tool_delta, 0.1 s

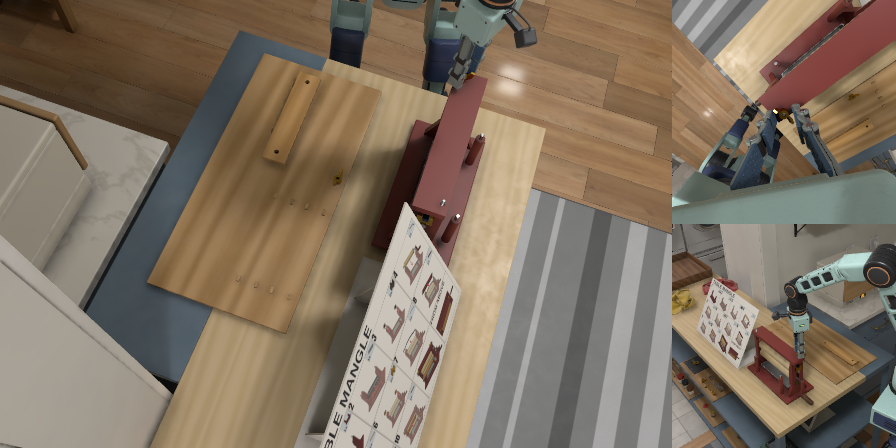R 272 877 697, -1 100 1, -68 0 -74, 30. Base. Camera 1108, 5 91 41, 100 -5 0

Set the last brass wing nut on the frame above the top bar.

R500500496500500500507 B500500500
